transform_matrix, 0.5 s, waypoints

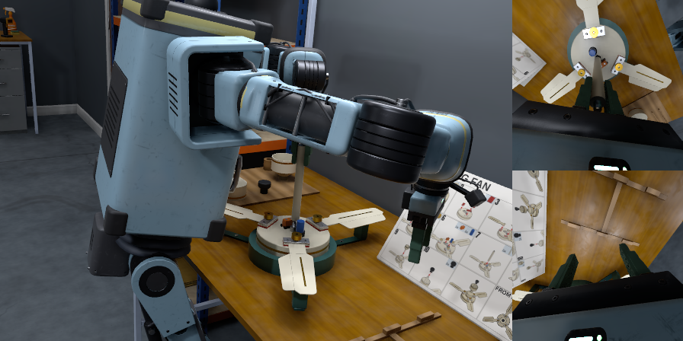R 381 -379 205, 0 0 -100, -76 -65 0, 74. L 291 -7 267, 0 -1 -100, -74 67 -1, 20. Base. Camera -259 -1112 668, 34 88 -34, 94 -34 6
right matrix: 0.653 -0.757 0.004 0.381 -0.757 -0.653 -0.002 -0.379 0.004 -0.001 -1.000 0.205; gripper: 0.074
left matrix: -0.667 -0.745 0.000 0.291 -0.745 0.667 -0.008 -0.007 0.007 -0.005 -1.000 0.267; gripper: 0.020
base: 0.000 0.000 0.000

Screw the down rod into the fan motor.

right matrix: 0.653 -0.757 0.003 0.381 -0.757 -0.653 -0.002 -0.379 0.004 -0.001 -1.000 0.205
left matrix: -0.668 -0.744 -0.002 0.288 -0.744 0.668 0.008 -0.010 -0.005 0.006 -1.000 0.255; gripper: 0.009
